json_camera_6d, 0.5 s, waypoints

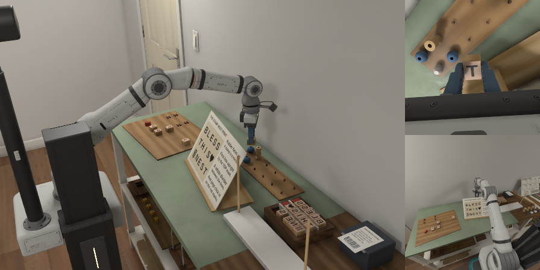R 200 13 1721, 6 89 46, -22 46 -86, 27. Base. Camera 978, -5 -89 -46
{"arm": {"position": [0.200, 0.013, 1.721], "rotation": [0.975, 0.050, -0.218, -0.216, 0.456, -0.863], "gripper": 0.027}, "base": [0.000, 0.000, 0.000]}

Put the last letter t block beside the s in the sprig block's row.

{"arm": {"position": [0.200, 0.012, 1.721], "rotation": [0.975, 0.050, -0.218, -0.217, 0.456, -0.863], "gripper": 0.000}, "base": [-0.038, 0.000, 0.000]}
